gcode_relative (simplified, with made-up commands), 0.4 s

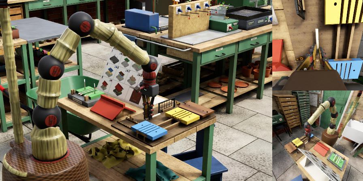R 550 -114 48, 0 0 -100, 2 -100 0, 8. Base. Camera -760 -1544 952, 60 71 -37, 76 -65 -1

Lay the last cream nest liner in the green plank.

G91 G1 X-12.1 Y84.3 Z46.6 A0.3 B0.3 C0.0 S6.1
